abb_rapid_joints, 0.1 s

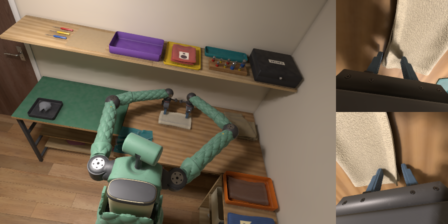R joints 107 46 -115 88 107 -83 -52, 852 -334 32, -13 0 -99, 99 -1 -13, 48. L joints 95 10 -97 73 102 -88 -28, 854 -127 33, -13 0 -99, -99 1 13, 47. Torso joints 478. Base. Camera -565 -65 1547, 68 -4 -73, 9 -99 15
T_ROB_R: MoveAbsJ [106.7,45.6,-115.3,87.7,106.7,-83.0,-52.2], vmax, fine, tool0;
T_ROB_R: g_MoveTo 47.8;
T_ROB_L: MoveAbsJ [94.6,10.0,-97.2,73.1,102.5,-88.3,-28.4], vmax, fine, tool0;
T_ROB_L: g_MoveTo 47.4;
Set_torso [478.3];
Set_base [0.0,0.0,0.0];

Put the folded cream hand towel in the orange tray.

T_ROB_R: MoveAbsJ [105.6,45.6,-115.2,87.7,106.0,-82.2,-52.2], vmax, fine, tool0;
T_ROB_L: MoveAbsJ [93.7,10.0,-97.4,73.1,101.7,-87.6,-28.5], vmax, fine, tool0;
